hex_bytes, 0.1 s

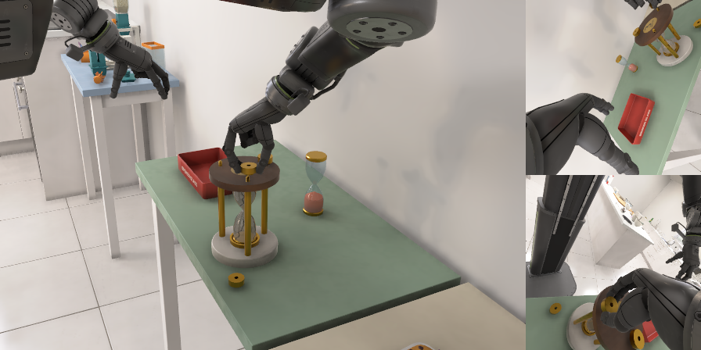R -17 345 770, 0 100 0, -96 0 27, 20, tips 13 24 104, 20 56 105, 6 56 105, -8 36 47, -18 35 43. L -243 304 1027, -3 95 31, -100 0 -9, 81, tips 13 11 103, 20 -89 104, 5 -89 105, -8 -34 56, -18 -32 50. Base. Camera 533, 0 42 91, 100 -1 0

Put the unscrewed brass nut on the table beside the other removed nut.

8187D37F08028018E8F0D800800800800800800800800800800800800800800800800800800800800800000800800800800800800800800800800800800800800800800800800
